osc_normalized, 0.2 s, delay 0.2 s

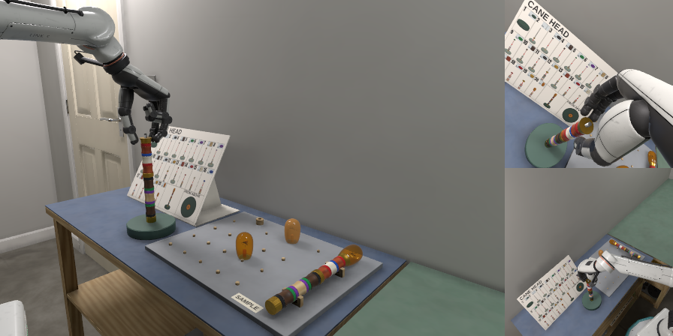R 516 283 282, -2 -2 -100, 96 27 -3, 41, tips 21 35 176, 34 98 178, 9 98 178, -14 58 93, -30 56 84. Base. Camera 220 -689 429, 54 80 -24, 83 -56 0

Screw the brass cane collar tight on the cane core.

[-0.003, -0.003, 0.000, -0.005, 0.012, 0.332, 0.40, 0.000, 0.000, 0.000, 0.000, 0.000, 0.000, 0.000, 0.000, 0.000, 0.000, 0.000, 0.000, 0.000, 0.000, 0.000, 0.000, 0.000, 0.000]
